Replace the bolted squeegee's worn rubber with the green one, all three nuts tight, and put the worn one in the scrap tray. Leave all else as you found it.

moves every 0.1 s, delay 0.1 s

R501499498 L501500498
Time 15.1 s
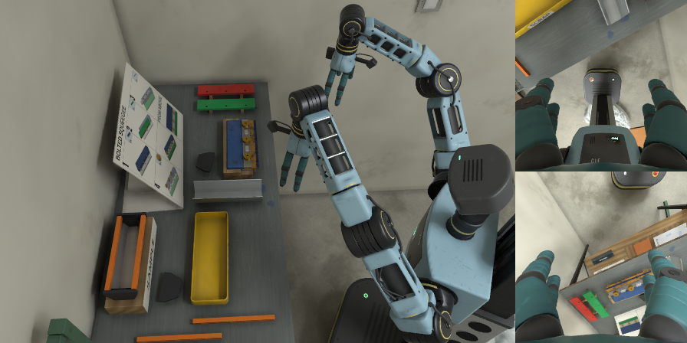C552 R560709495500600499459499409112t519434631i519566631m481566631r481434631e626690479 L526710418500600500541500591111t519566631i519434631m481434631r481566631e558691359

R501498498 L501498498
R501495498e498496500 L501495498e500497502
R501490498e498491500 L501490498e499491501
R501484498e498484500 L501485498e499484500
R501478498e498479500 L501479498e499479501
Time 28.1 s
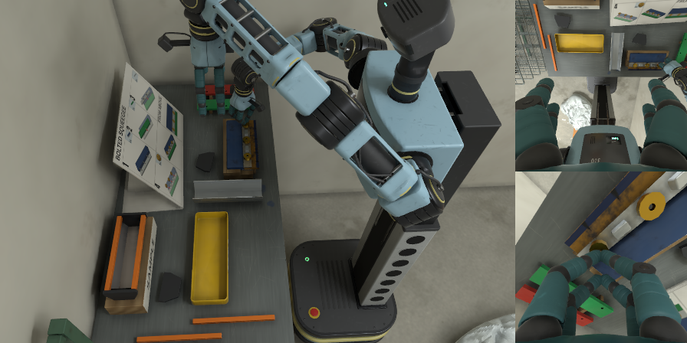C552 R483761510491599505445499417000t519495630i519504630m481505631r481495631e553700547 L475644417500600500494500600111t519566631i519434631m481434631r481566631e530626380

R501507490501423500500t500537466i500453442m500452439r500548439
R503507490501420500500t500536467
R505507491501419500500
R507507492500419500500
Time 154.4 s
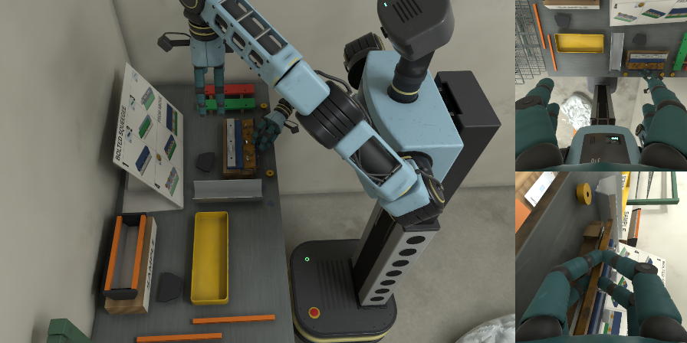C552 R499767486443531424481405475000t519497630i519506631m481500626r481481629e601734501 L474645418500600500494500600111t519566631i519434631m481434631r481566631e530626380

Rr500531483
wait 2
R501494499
R501489499
R501485499
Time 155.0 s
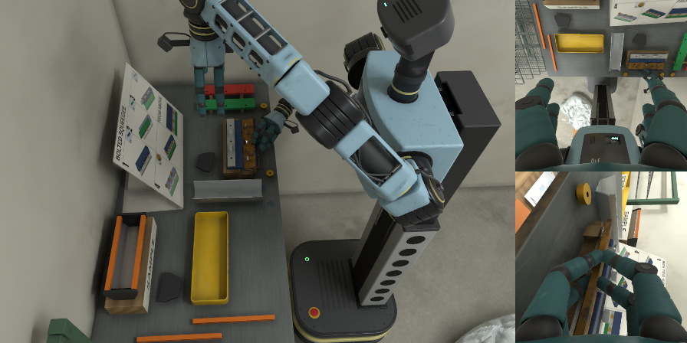C552 R499767486443531424481405475000t519497630i519506631m481500626r481481629e601734501 L474645418500600500494500600111t519566631i519434631m481434631r481566631e530626380

R501483499
R501482499
R501478499
R501469499m500476481
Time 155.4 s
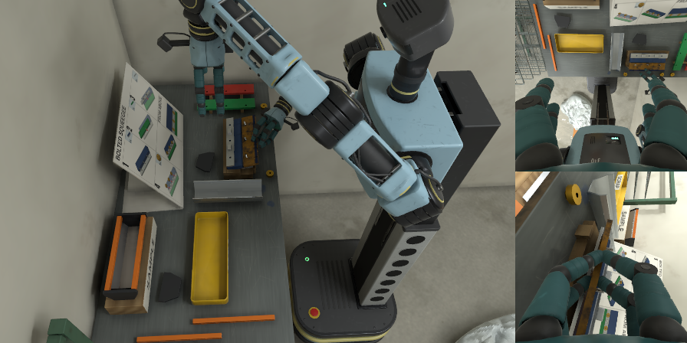C552 R499762486443532424480405475000t519497630i519506631m481501627r481482629e602733503 L474645418500600500494500600111t519566631i519434631m481434631r481566631e530626380

R501461499
R502460499e503497504
R502466499r500530484
R501477499
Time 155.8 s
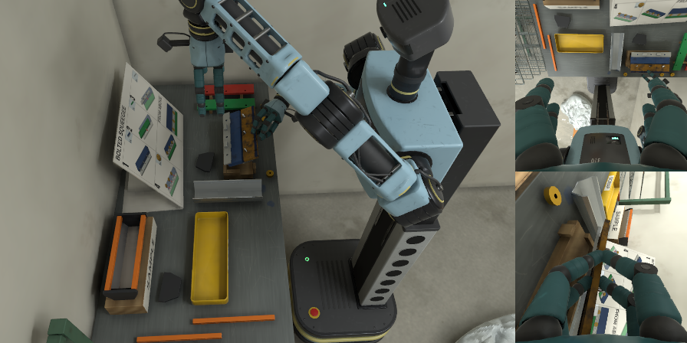C552 R499751486443532424480405475000t519497630i519506631m481501628r481482629e603732504 L474645418500600500494500600111t519566631i519434631m481434631r481566631e530626380

hold
hold
hold
hold
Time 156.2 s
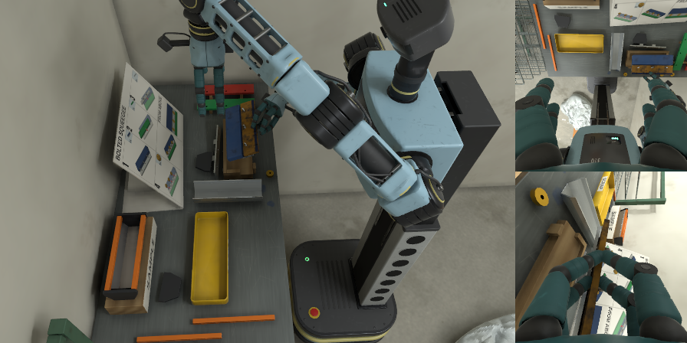C552 R499747486443531424481405475000t519497630i519506631m481501628r481482629e603732505 L474645418500600500494500600111t519566631i519434631m481434631r481566631e530626380

hold
B500501500
B499507500
B498518500
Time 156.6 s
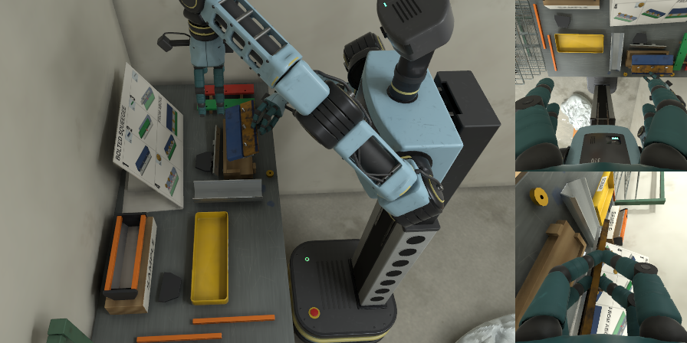C552 R499747485443531424481405476000t519497630i519506631m481501628r481482629e603732504 L474645417500600500494500600111t519566631i519434631m481434631r481566631e530626379

B497532500
R503497494 B496544500
B495554500
B494561500
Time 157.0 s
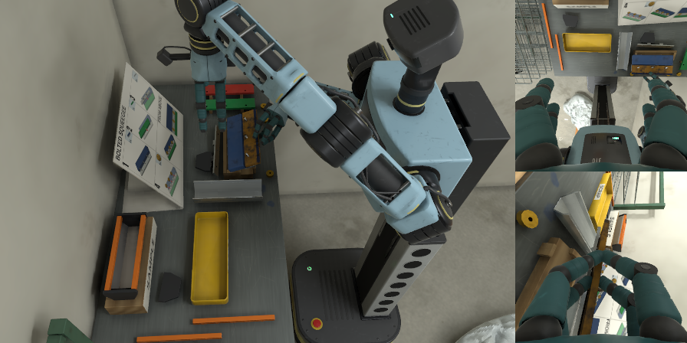C552 R502747468443531424481405475000t519497630i519506631m481501628r481482629e606732487 L477644400500600500494500600111t519566631i519434631m481434631r481566631e533626361

B493565499
B493565499
B494563500
B495558500
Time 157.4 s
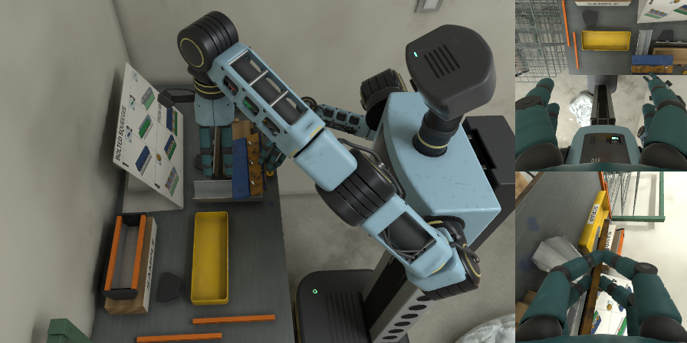C552 R506747442443531424481405475000t519497630i519506631m481501628r481482629e611732461 L481644373500600500494500600111t519566631i519434631m481434631r481566631e537626336

B495549500
B496538500
B497526500
B499513500
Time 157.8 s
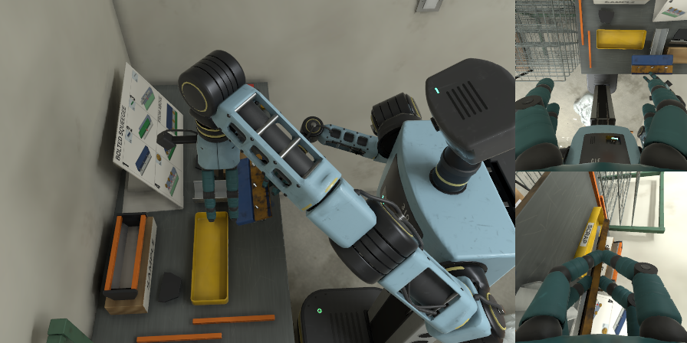C552 R509746424443532424481405475000t519497630i519506631m481501628r481482629e613732444 L484645355500600501494499600111t519566631i519434631m481434631r481566631e540626319

hold
hold
hold
hold
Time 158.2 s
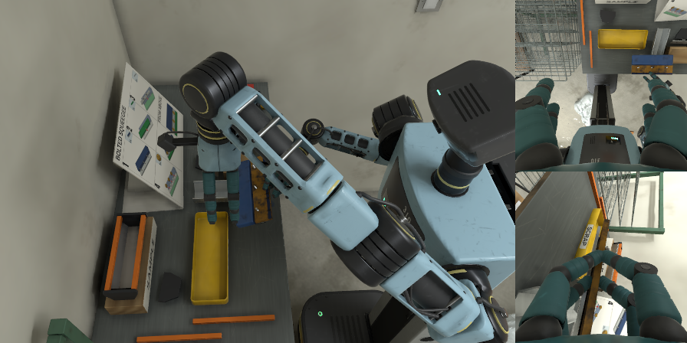C552 R509747425443531424481405476000t519497630i519506631m481501628r481482629e613732443 L484645357500600500495500600111t519566631i519434631m481434631r481566631e540626319

hold
hold
hold
hold
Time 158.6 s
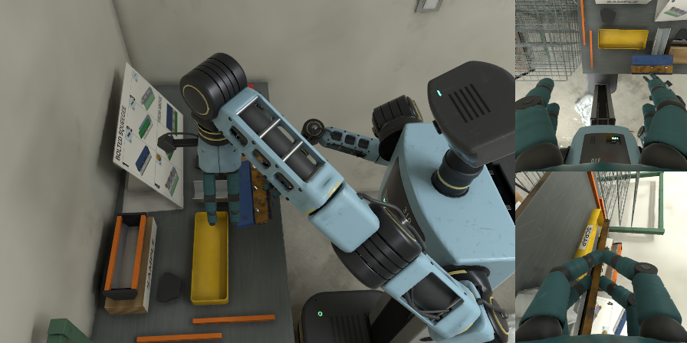C552 R509747424443531424481405475000t519497630i519506631m481501628r481482629e613732443 L484644356500600500494500600111t519566631i519434631m481434631r481566631e540626318

hold
hold
hold
R491499488500500496500
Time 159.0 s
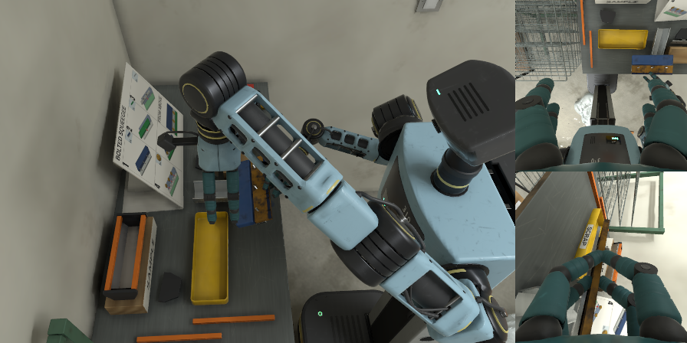C552 R509747424443531424481405475000t519497630i519506631m481501628r481482629e613732443 L484645356500600500495500600111t519566631i519434631m481434631r481566631e540626318

R479499477500501492500
R464498462501501487500
R454497453501501484500e448516510
R448496446501501482500
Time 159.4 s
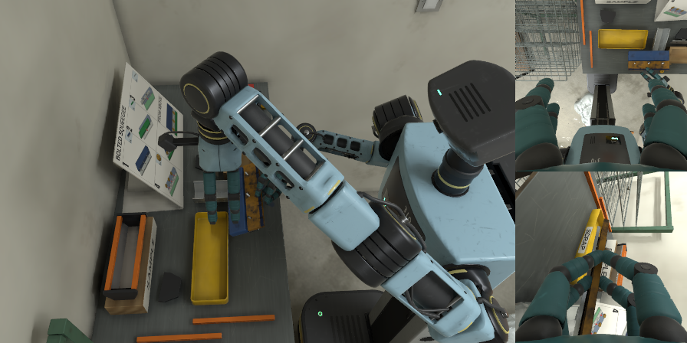C552 R499747414447538424468408476000t519497630i519506631m481501628r481482629e603735446 L484645356500600500494500600111t519566631i519434631m481434631r481566631e540626318

R446496444501501481500
R445496444501500481500
R446496445501500481500
R447497447500499482500
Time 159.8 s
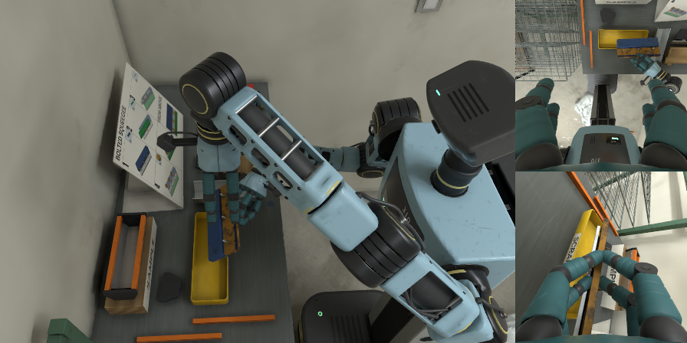C552 R481747396458549423449418476000t519497630i519506631m481501628r481482629e578739445 L484645356500600500494500600111t519566631i519434631m481434631r481566631e540626318

R452500451500499484500
R465507463500499488500
R480513477
R492513490
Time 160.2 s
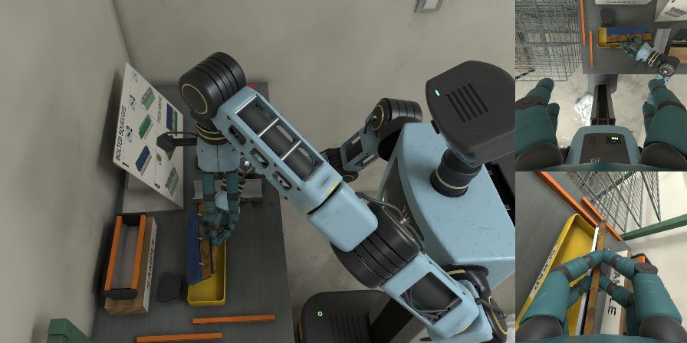C552 R467749383468554422437427476000t519497630i519506631m481501627r481482629e559737439 L484645356500600500494500600111t519566631i519434631m481434631r481566631e540626318

hold
hold
R501500499
hold
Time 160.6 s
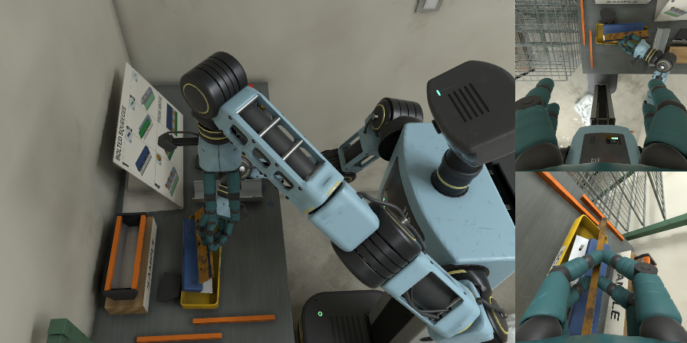C552 R467752382467554423436427476000t519497630i519506631m481500627r481482629e559737438 L484644356500600500494500600111t519566631i519434631m481434631r481566631e540626318

hold
hold
hold
hold
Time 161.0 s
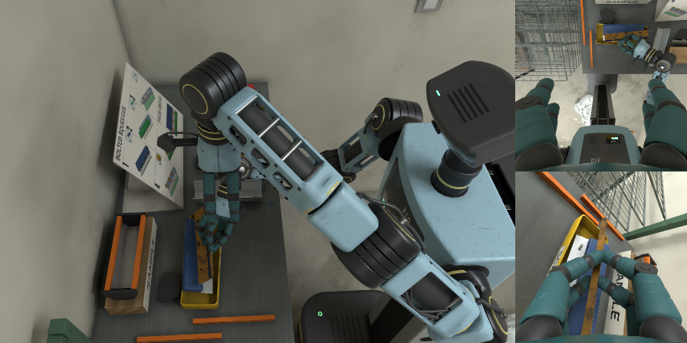C552 R467752382467554423436427476000t519497630i519506631m481500627r481482629e559737438 L484645356500600500494500600111t519566631i519434631m481434631r481566631e540626318

hold
hold
hold
hold
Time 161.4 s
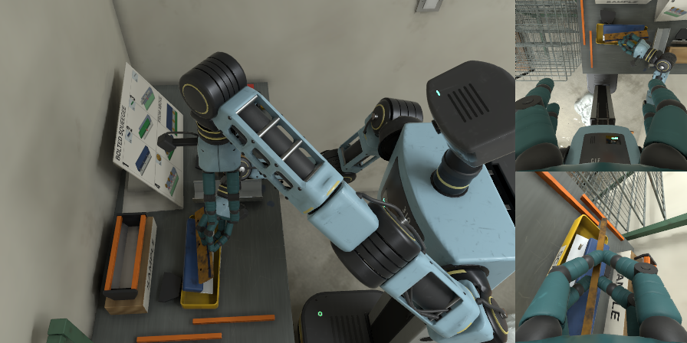C552 R467752382467554423436427476000t519497630i519506631m481500627r481482629e559737438 L484644356500600500494500600111t519566631i519434631m481434631r481566631e540626318

hold
R492510494501499496500
R484521490502499492500
R482531489502499488500
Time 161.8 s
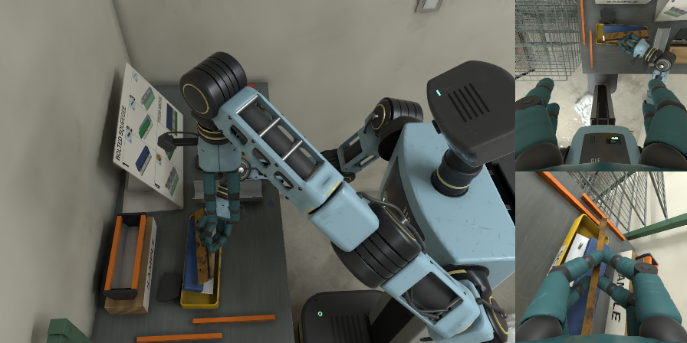C552 R465754380470556423434429475000t519497630i519506631m481500627r481482629e555736437 L484644356500600500494500600111t519566631i519434631m481434631r481566631e540626318

R487534492502499488500
R494530496502499491500
R499525498501500494500m500477483r500531483
R500514500
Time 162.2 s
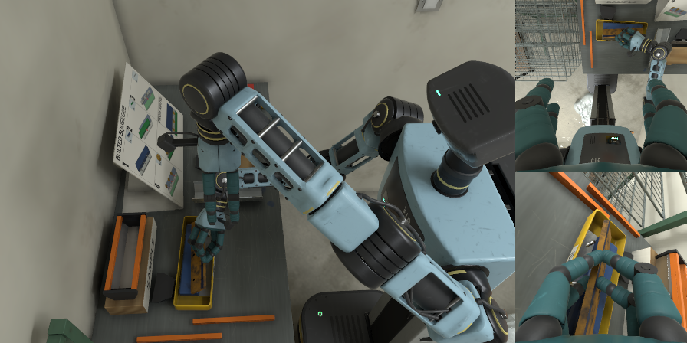C552 R461764378477559423427437473000t519497630i519506631m481499625r481481629e549734434 L484644356500600500494500600111t519566631i519434631m481434631r481566631e540626318

Rm500478484
hold
hold
hold
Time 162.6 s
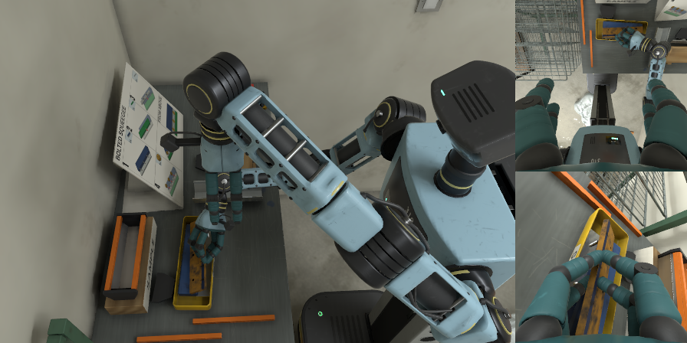C552 R461764379477560423427437473000t519497630i519506631m481501626r481483629e549734434 L485644356500600500494500600111t519566631i519434631m481434631r481566631e539626319

hold
R499501500500500500500
hold
hold
hold
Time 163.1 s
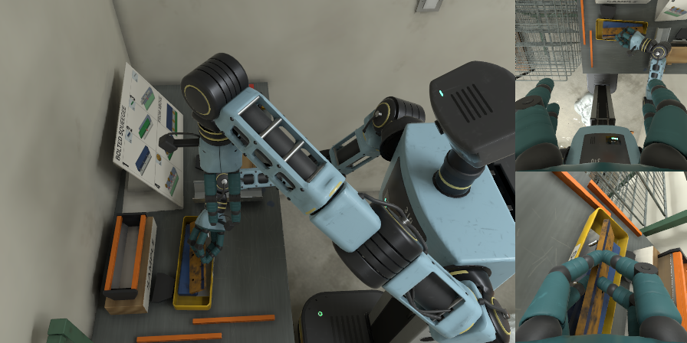C552 R461764379476560423427437473000t519497630i519506631m481501625r481483629e549734434 L484645356500600500494500600111t519566631i519434631m481434631r481566631e539627319

hold
hold
R501499500500500500500
hold
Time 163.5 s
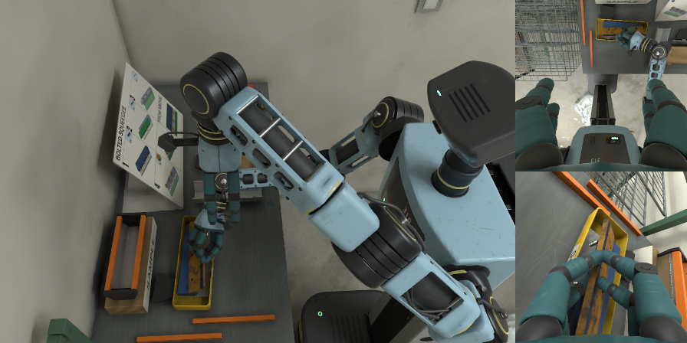C552 R461764379476560423427437473000t519497630i519506631m481501626r481483629e549734434 L484644356500600500494500600111t519566631i519434631m481434631r481566631e540626318

hold
hold
hold
R501499500500500500500
hold
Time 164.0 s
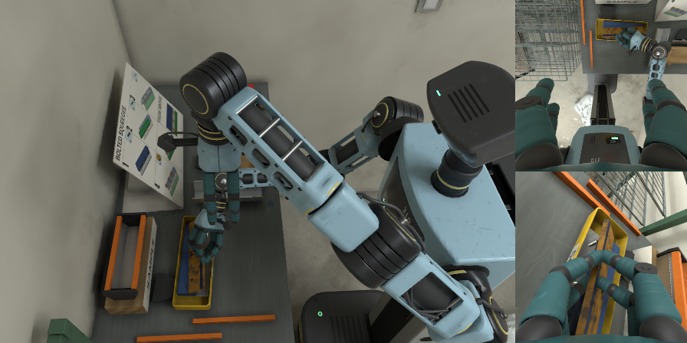C552 R461764379476560423427437473000t519497630i519506631m481501626r481482629e549734434 L484644356500600500494500600111t519566631i519434631m481434631r481566631e540626318

hold
hold
hold
Rt499514491i500474483m500484491r500524489
Rt500497498i500495495m500504501r500509497
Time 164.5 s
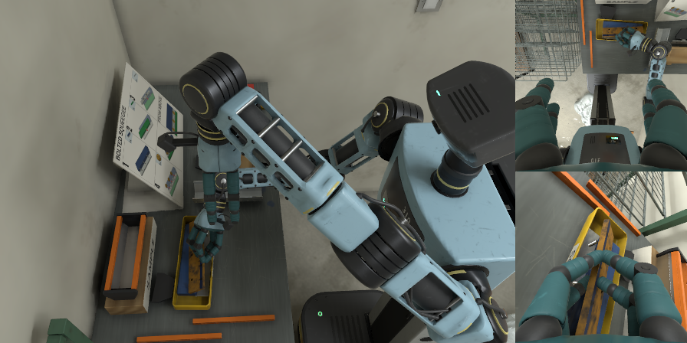C552 R461764379476560423428437473000t519497630i519506631m481501626r481482629e549734434 L484644356500600500494500600111t519566631i519434631m481434631r481566631e540626318

Rt500483501i500514500m500520505r500497501
Rt500482501i500517501m500523505r500495501
Rt500486502i500516502m500522504r500493502
Rm500510502r500493502
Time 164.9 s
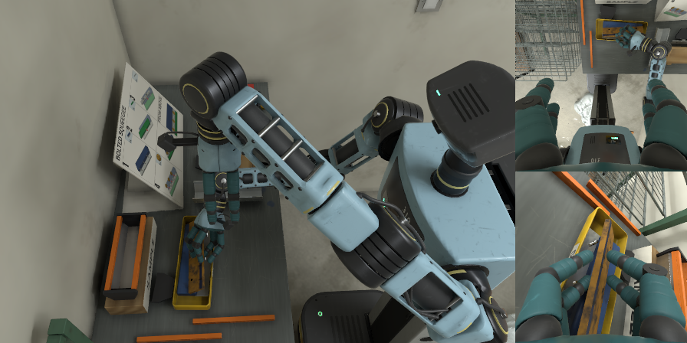C552 R461764379476560423427437473024t519479631i519519631m481521631r481481630e549734434 L484644356500600500494500600111t519566631i519434631m481434631r481566631e540626318

Rm500502501r500493502
Rm500499500r500492502
Rm500498500r500492502
R502501499r500491502
R507503499500500499500
R512505499500500498500r500490502
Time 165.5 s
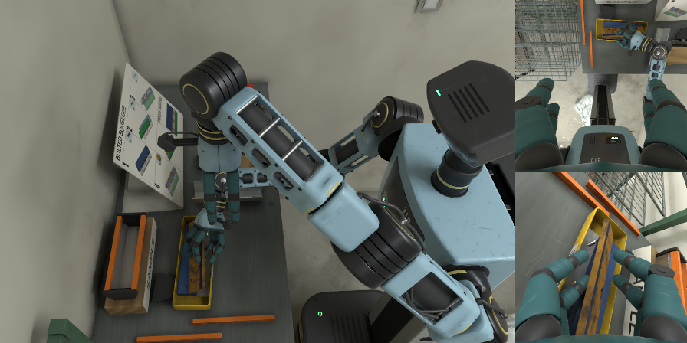C552 R461763379476560423428437473029t519477631i519523631m481523631r481480631e549734435 L484644356500600500494500600111t519566631i519434631m481434631r481566631e540626318

R514501499500500497500
R513494500r500488502
R509480500501498499500
R505466500503496500500r500494500
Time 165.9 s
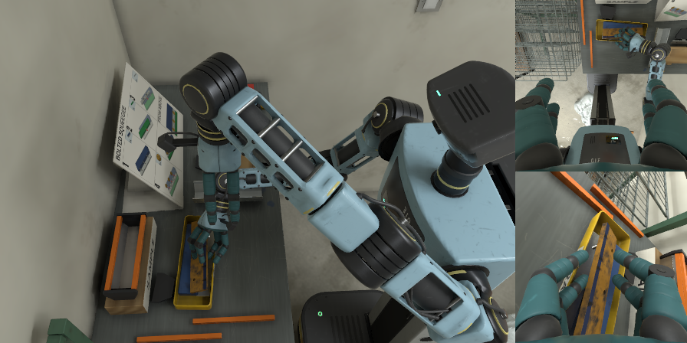C552 R464763379478560424426439473029t519477631i519523631m481523631r481473632e552735436 L484645356500600500494500600111t519566631i519434631m481434631r481566631e540626318

R501458499509486500500r500499499
R500457498515477500500r500505499
R499463499517474500500r500507499
R499471500516477500500
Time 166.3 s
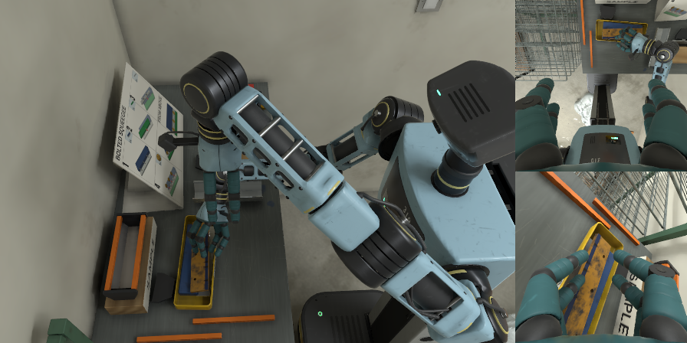C552 R465751378489568428432442455030t519477631i519523631m481523631r481472632e541728437 L484644356500600500494500600111t519566631i519434631m481434631r481566631e540626318

R500481501510485500500
Rr500502500
R501495500502497500500
hold
